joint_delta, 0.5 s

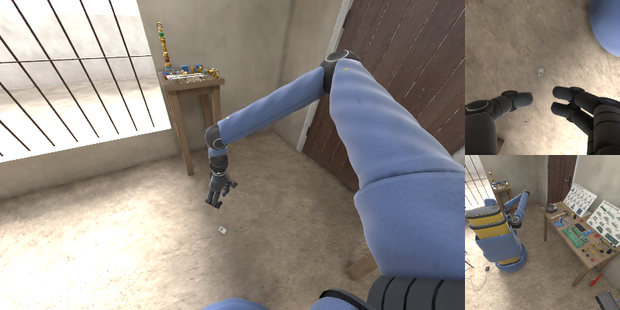R joints 106 27 -121 121 -62 2 45, 610 -80 331, -2 2 -100, -70 71 2, 31, tips 0 -27 159, 15 26 160, -15 26 160. Torso joints 155. Base. Head -14 38. Camera 138 -24 983, 76 -19 -62, -24 -97 0

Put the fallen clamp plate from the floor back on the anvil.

R396475452437554405457501t500500500i500501500m500500500 T497 B500500500
